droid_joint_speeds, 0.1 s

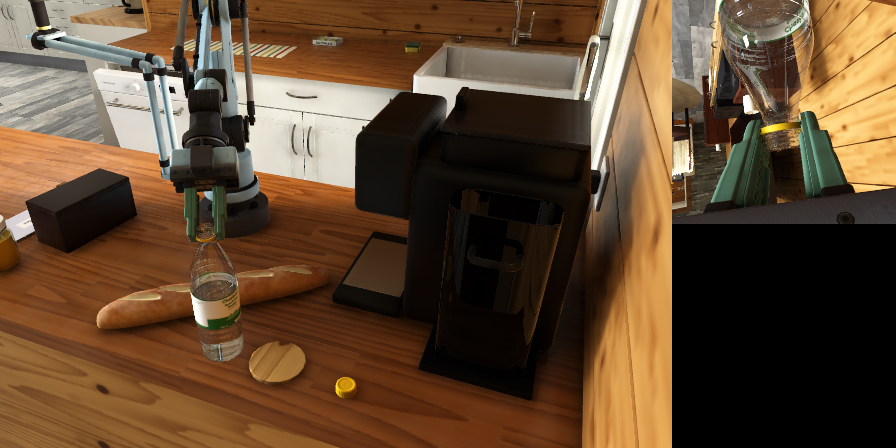R joints -28 -19 111 0 37 0, 373 202 229, 70 38 -61, -47 88 0, 27. Camera 918 625 633, -80 -32 -51, -37 93 -1

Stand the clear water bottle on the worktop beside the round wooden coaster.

[0.00, 0.03, 0.07, 0.01, 0.00, 0.00, 0.37]
